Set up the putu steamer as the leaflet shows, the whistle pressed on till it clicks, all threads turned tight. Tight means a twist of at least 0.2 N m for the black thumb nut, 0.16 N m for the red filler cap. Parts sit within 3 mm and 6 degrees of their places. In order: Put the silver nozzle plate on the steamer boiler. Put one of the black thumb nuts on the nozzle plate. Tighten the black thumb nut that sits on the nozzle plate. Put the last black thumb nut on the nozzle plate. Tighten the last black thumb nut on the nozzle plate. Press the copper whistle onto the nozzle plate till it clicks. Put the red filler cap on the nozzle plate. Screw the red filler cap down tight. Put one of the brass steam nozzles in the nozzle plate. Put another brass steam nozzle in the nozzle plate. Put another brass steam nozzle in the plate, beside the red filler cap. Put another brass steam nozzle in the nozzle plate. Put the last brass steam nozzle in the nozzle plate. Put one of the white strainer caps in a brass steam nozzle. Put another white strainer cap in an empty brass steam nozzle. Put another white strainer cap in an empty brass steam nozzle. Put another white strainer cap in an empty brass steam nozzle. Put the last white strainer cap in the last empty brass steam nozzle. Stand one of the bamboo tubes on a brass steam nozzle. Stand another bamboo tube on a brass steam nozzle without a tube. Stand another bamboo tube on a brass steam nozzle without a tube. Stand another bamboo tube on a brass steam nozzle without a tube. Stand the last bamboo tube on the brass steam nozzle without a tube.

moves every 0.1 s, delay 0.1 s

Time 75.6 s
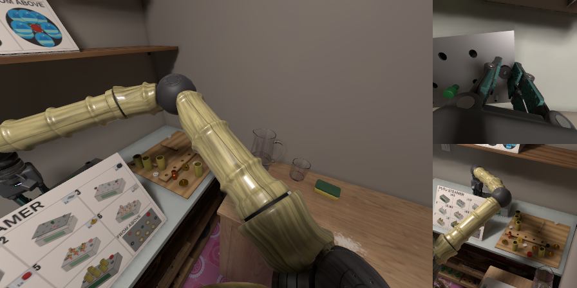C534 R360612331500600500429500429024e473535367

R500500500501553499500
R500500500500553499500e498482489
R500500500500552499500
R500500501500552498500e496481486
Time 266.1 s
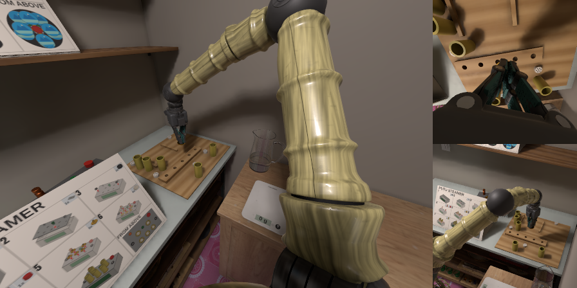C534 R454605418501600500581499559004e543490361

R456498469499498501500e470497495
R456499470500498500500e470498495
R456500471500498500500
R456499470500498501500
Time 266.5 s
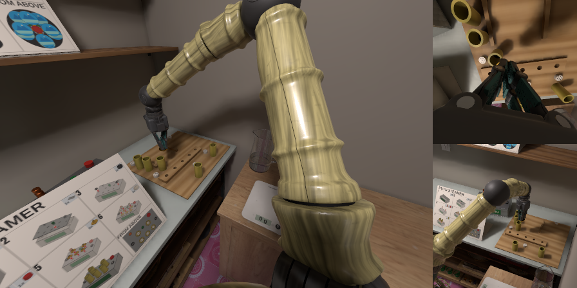C534 R432605403501600500579499561004e524488357

R456499469500498501500
R456498469500497501500e468501492
R456499471e468503493
R456500471500498500500e466504491
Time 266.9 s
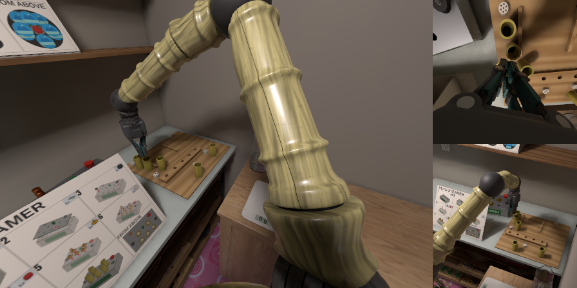C534 R415605391500600500577500564004e513487353

R456500469500498500500
R456498469500498501500
R457499470
R461502474499499501500
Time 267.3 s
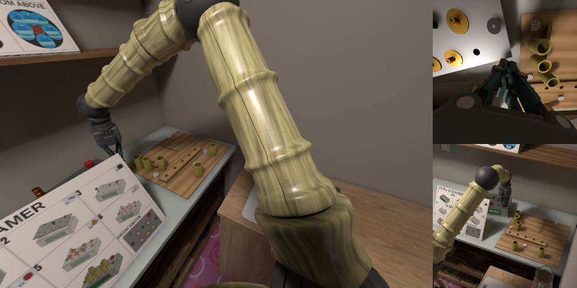C534 R394604377500600500575500566004e494489346

R467505478500498500500e474509493
R479509485500499500500
R489511491
R496507497
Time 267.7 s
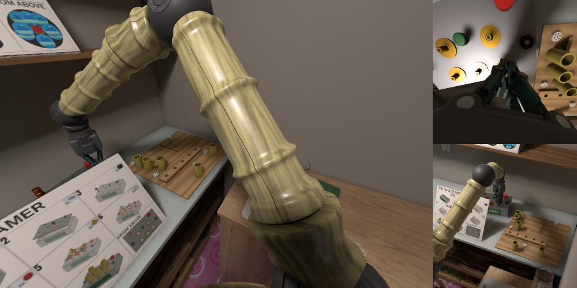C534 R383608370501600500574500567004e485493344

hold
R500500500
hold
hold
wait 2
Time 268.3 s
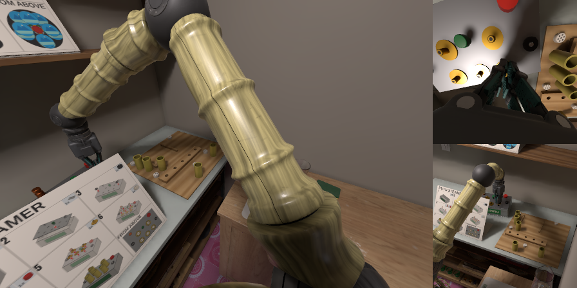C534 R383609369500600500574500567004e484493344

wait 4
R501500500
hold
hold
hold
R501501500
R501503500
R501504500
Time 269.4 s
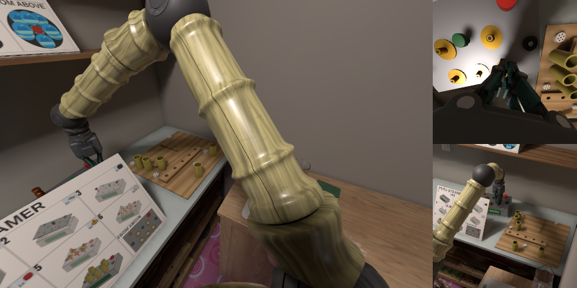C534 R383610370500600500574500567004e484493344

R500504500
R500505500
R500505500
R500500500
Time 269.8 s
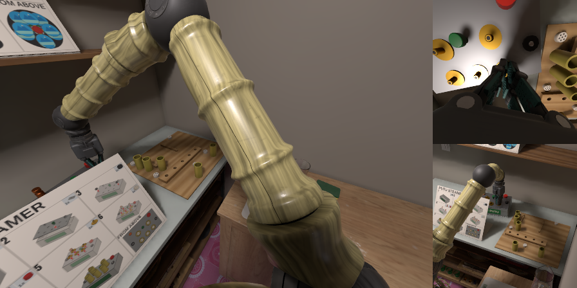C534 R383611370500600500574500567004e484494345

hold
hold
hold
hold
hold
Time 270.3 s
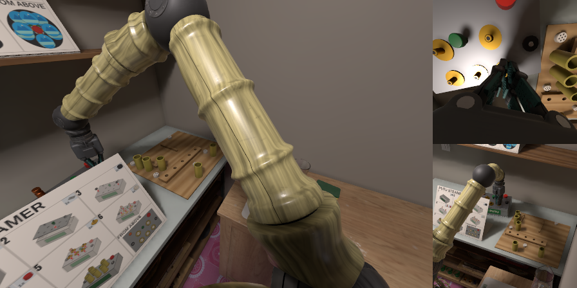C534 R384611370500600500574500567004e484494344

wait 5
R500500499
R499501499
hold
R499502499
R500503499
R500503499
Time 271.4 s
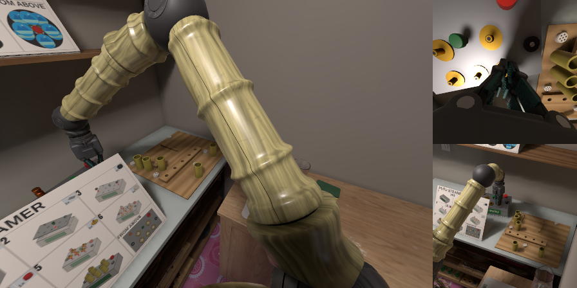C534 R383611370500600500574500567004e483494344

R500503500
R500504500
R500504500
R500503499
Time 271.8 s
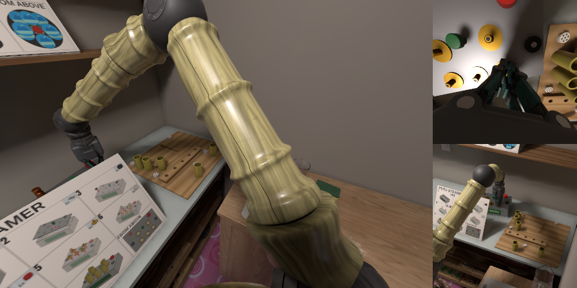C534 R383613370500600500574500567003e483495345

R500504499
hold
hold
R500500500
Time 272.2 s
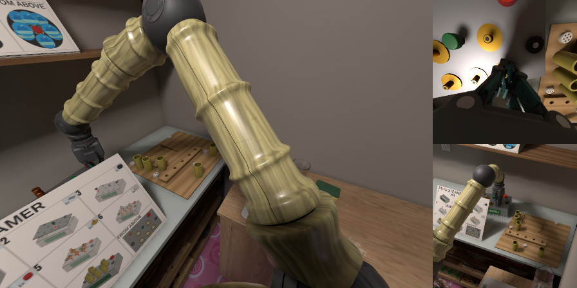C534 R383615369500600500574500567003e482495345

hold
hold
R500501500500500500514
hold
hold
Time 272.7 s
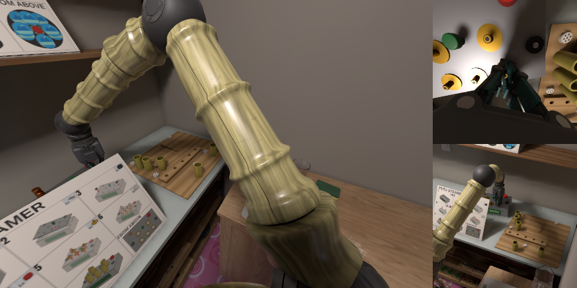C534 R383614370500600500574500567020e482495345

hold
R500502500
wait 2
R500489500
R502477501500500500521
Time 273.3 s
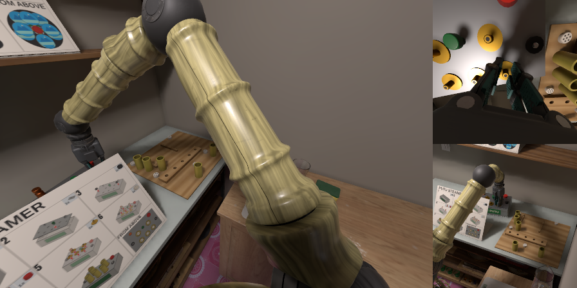C534 R383614370500600500574500567020e482495345

R510474504
R520480508
R533490514e531490509
R543499518
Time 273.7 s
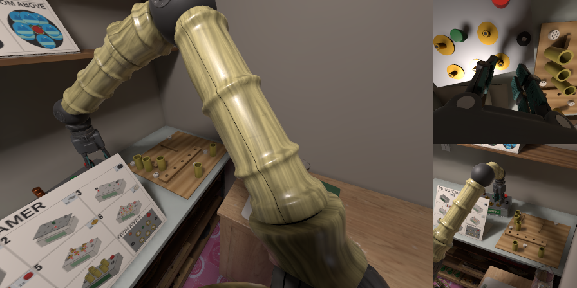C534 R388605371500600500574500567041e489490344

R547502521
R546502520
R545503519e537495511
R546503520
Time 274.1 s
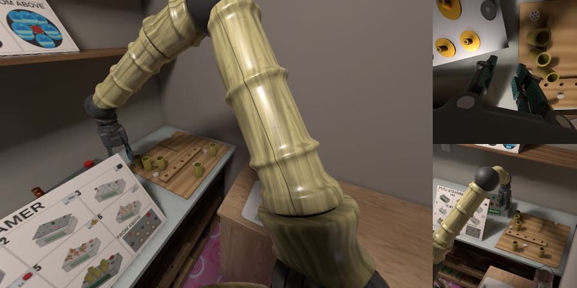C534 R407605380500600500574500567041e504486348

R547503520
R546502519
R546502519e537499508
R546502520e538500508
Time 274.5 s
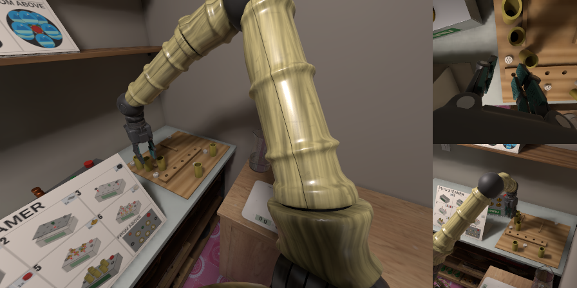C534 R430607390499600500574500567041e526484353

R546503520e537501506
R546503519e536501505
R545502519e536502504
R546502520
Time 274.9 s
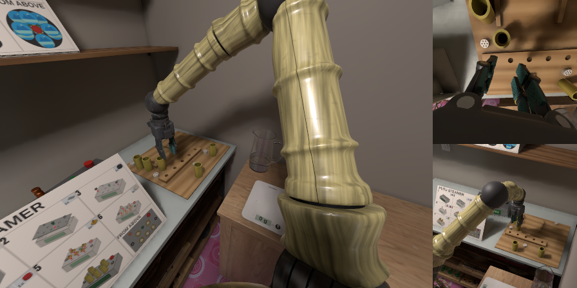C534 R448608397499600500574501567041e539485355

R546504520
R543506518
R533511513e523507505
R522514509
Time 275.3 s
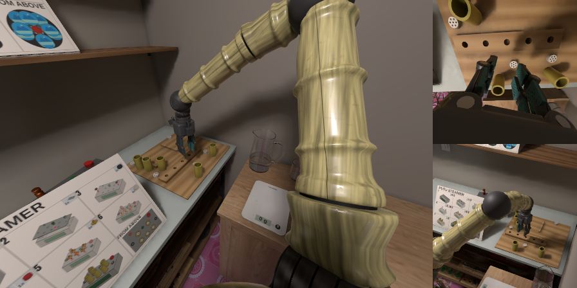C534 R470611407499600500574501567041e557487357

R510510505
hold
hold
hold
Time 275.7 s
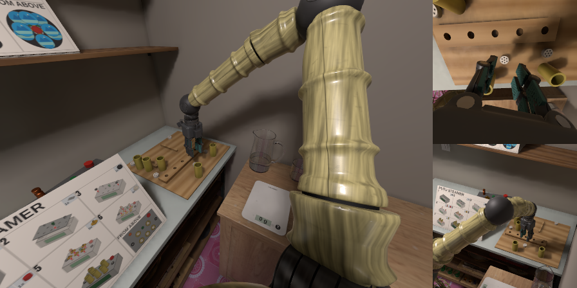C534 R474615408500600500574500567041e558488358

R500500500
hold
hold
hold
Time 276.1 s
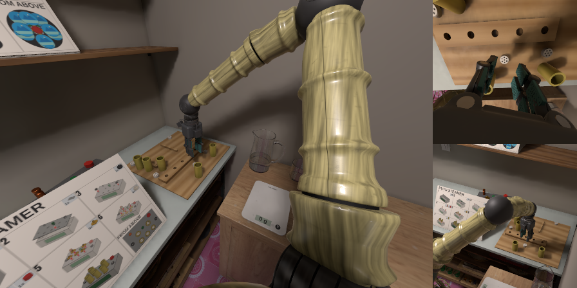C534 R474615408500600500574500567041e558488358

hold
R499514499
R498528499
R498536499e487513514
R500536499e488515514
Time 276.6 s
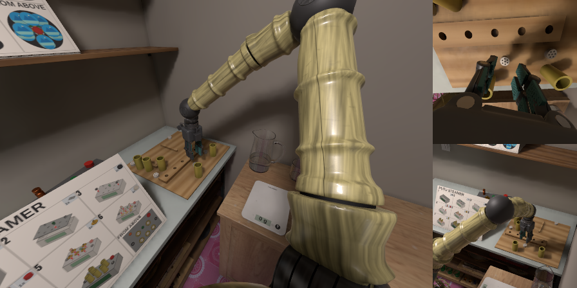C534 R474621408500600500574500567041e555490360

R501530499e489512511
R500521499
R499511499
hold
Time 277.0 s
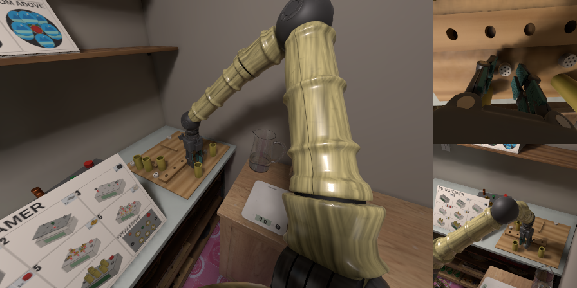C534 R474634408500600500574500567041e550495365

R500499500
R500499500500500500460
hold
hold
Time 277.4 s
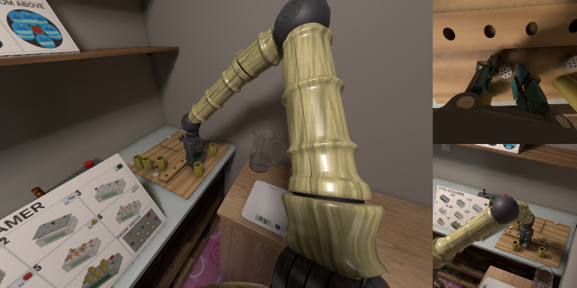C534 R474635408500600500574500567036e550495365

hold
hold
R500499500
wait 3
R500489500
R498477499
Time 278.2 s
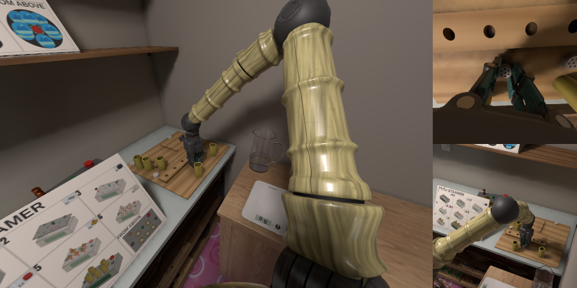C534 R474634408500600500574500567024e550495365

R491467496500501500500e506488489
R482464493500502500500e499487488
R468471488500502500500e484487489
R457480484500503500500e470490492
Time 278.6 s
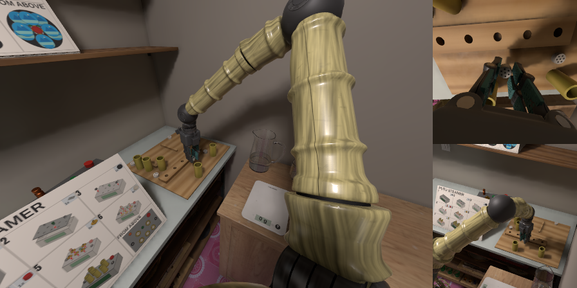C534 R468620406500600500576500565024e549489360

R451485482500504500500e463493493
R451486482500504500500e464494493
R453487482500503500500
R453487483499504501500
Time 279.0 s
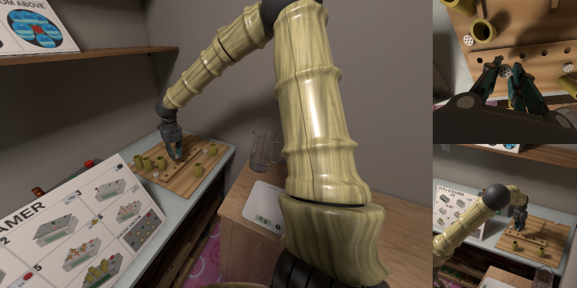C534 R450614399501600500579499562024e536486357

R452487482499504501500
R452487481500504500500e465498490
R452488481500504500500e464499490
R452489480500505501500e465500488
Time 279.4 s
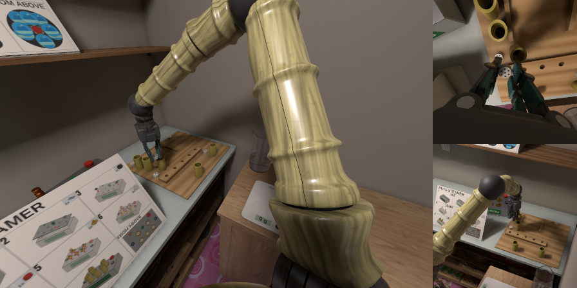C534 R429608391501600500582500557024e520485352

R453490478500505501500e465500487
R454492476500504500500e465501486
R454493474500504501500e465502485
R454496473500504501500e465503485
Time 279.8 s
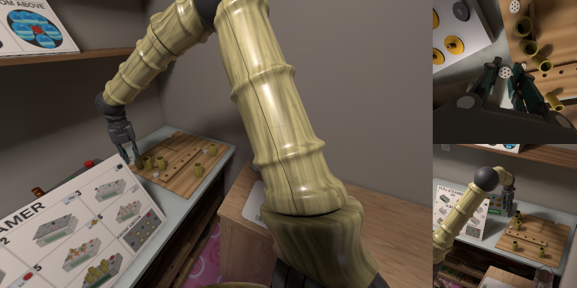C534 R408604382501600500586500551024e504485347

R456497472500504500500e465504484
R457499470500504500500e466505483
R457500469500504501500e467506482
R457499468500504501500e467507481
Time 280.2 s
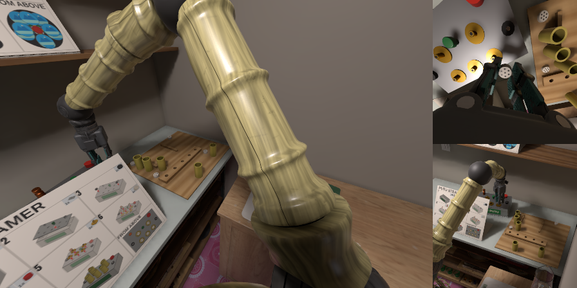C534 R386602368501600500590500545024e484488337

R458500469500504501500e467509481
R459501470500504500500e468510482
R463502473500503500500
R469505477500502501500
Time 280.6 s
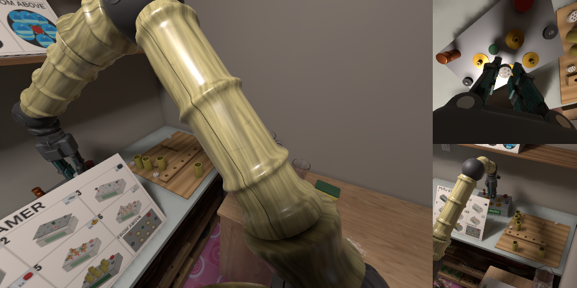C534 R368603354501600500592499539024e469492329

R479510484
R489512491
R496508497
hold
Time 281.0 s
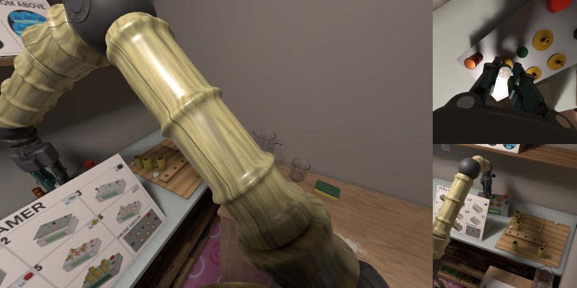C534 R360606349500600500592500538024e464495326

hold
hold
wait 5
R500501499
R500503499
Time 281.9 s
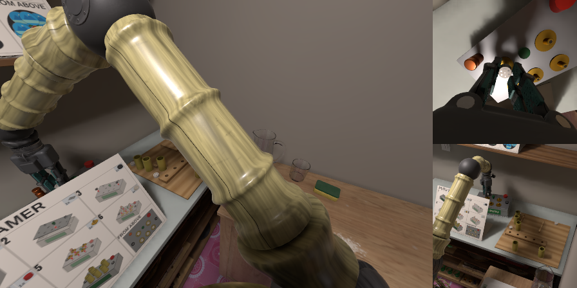C534 R360607348500600500592500538024e464495326

R500505499
R500505499
R500505500
R500505500501501500500
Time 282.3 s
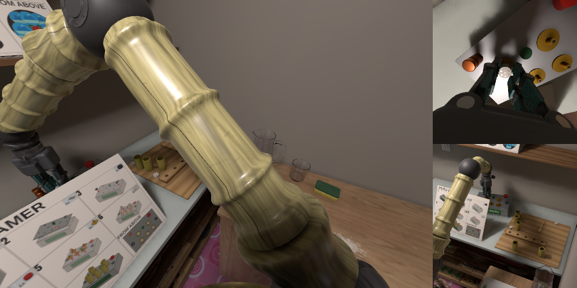C534 R360609348500600500592500538024e463496326

R500506500
R500505499
R500504499
hold
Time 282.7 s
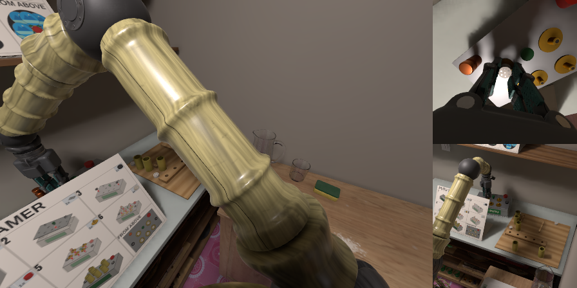C534 R359611348500600501593500537024e462497326

R500502500
hold
hold
R500500500
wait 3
R500500500500500500511
hold
hold
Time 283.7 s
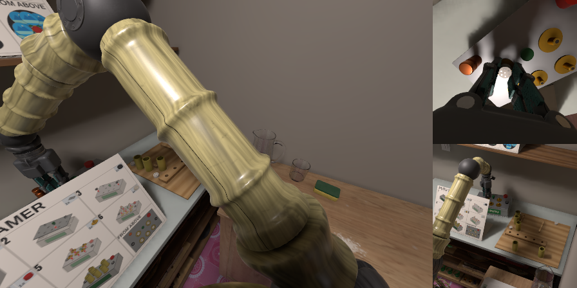C534 R359611348500600500593500537036e462497326

hold
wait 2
R500492500
R501484501500499500505
R505480509
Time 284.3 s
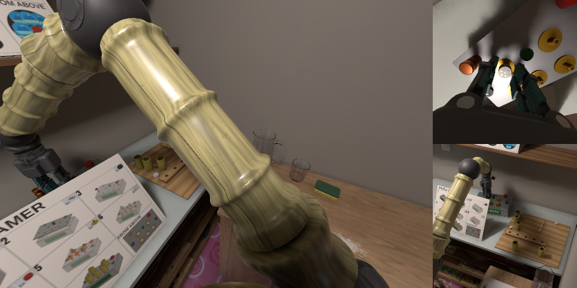C534 R359610348500600500593500537036e462496325

R510481520
R517488535499499500500
R522496545500497500500
R525500550500497500500e520505529
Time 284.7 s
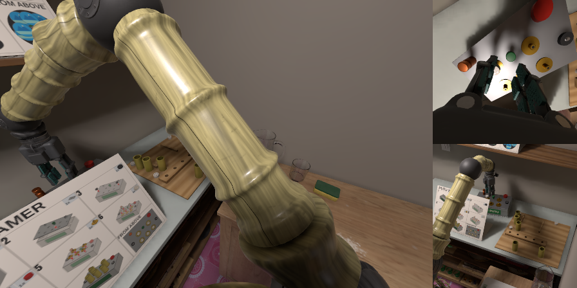C534 R364603357500600500592500539041e468494329

R525501550500497499500e520507530
R525503549e519508527
R524504549500497500500
R524505548500497500500
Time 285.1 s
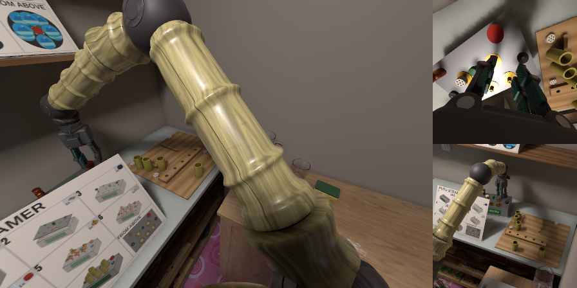C534 R375603379500600500591500542041e477496342

R524506548501497500500
R524508548501497500500
R524509548500497500500e516516525
R524510548500497500500e516518526
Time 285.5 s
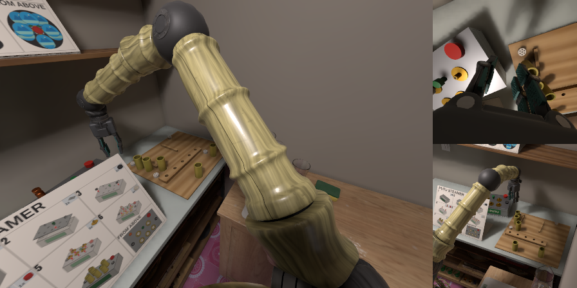C534 R387607403500600500588500547041e486504356

R524510548501497500500e515518523
R524510547501496500500
R524511547501496500500
R524511548501497500500
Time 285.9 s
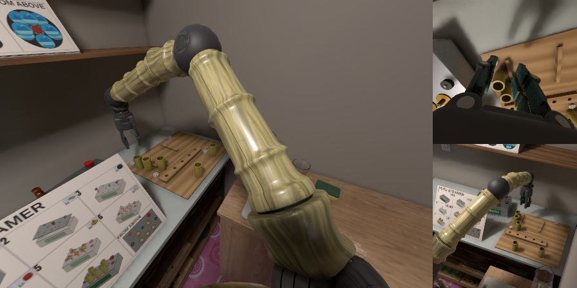C534 R398611424500600500585500552041e492512366

R524511549500497500500
R524510548500497500500
R524511548501497500500e509527520
R524511547501497500500
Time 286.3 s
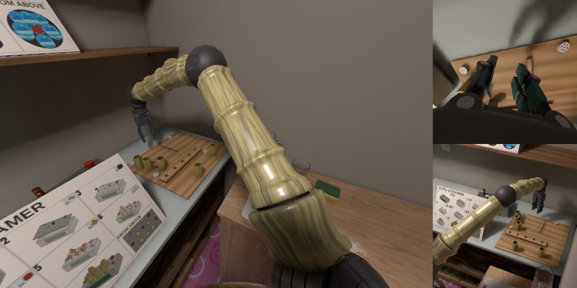C534 R408616446500600499583501556041e496523374

R524511548501498500500
R523511547501498500500
R522513545501498500500
R517517535501498500500
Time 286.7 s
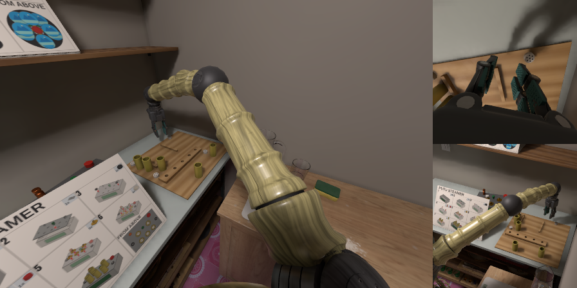C534 R418620464500600499581500559041e497534380

R511519523
R504512511
R500503502
hold
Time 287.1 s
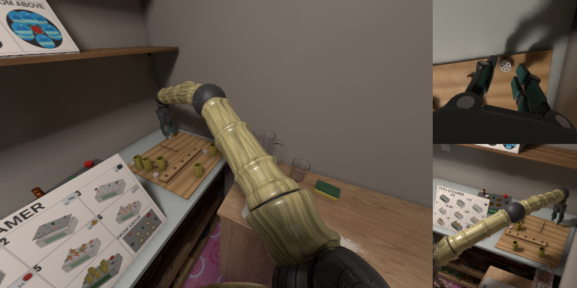C534 R423627476500600499580500560041e495546383

hold
hold
hold
hold
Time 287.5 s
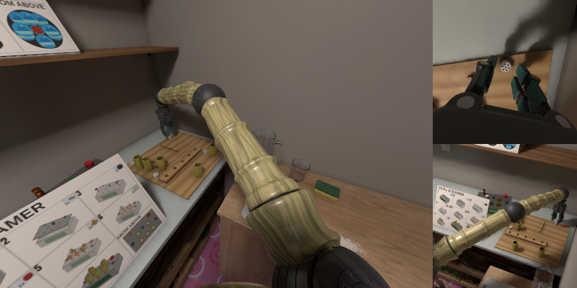C534 R423627476500600500580500560041e495546383

hold
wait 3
R499499499
hold
hold
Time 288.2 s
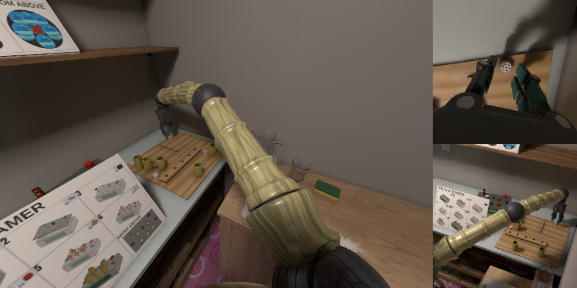C534 R423627476500600500580500560041e495545383

hold
R501508501
R501516501
R501518501
R500512500
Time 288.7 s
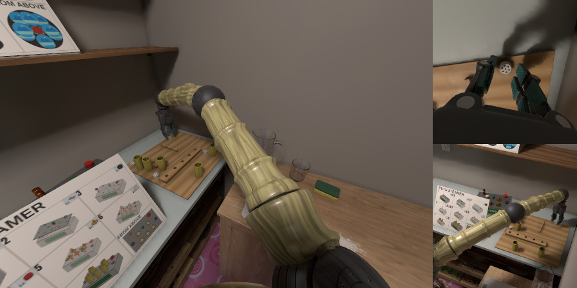C534 R423632476500600500580500560041e495548384

R500506499
hold
hold
R500499500500500500460
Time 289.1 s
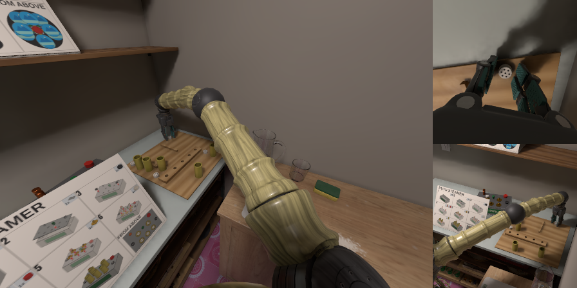C534 R423634476500600500580500560041e494549384

R500499499
hold
hold
hold
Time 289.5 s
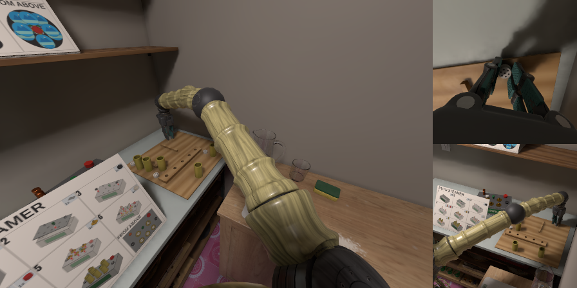C534 R423634476500600500580500560023e495549384

hold
R498490496
R496481489e506482497
R491478474e509469494
R486483460e509462490
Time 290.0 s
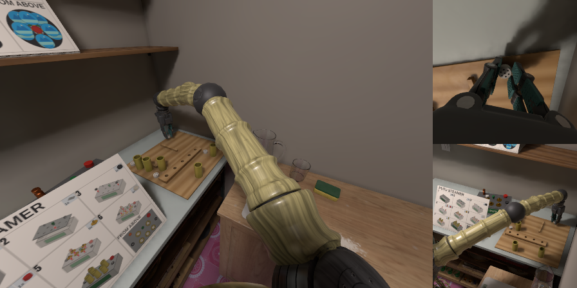C534 R422629473500600500580500560023e496545383

R482485452e506460487
R481485450e504463485
R482484450
R482484449
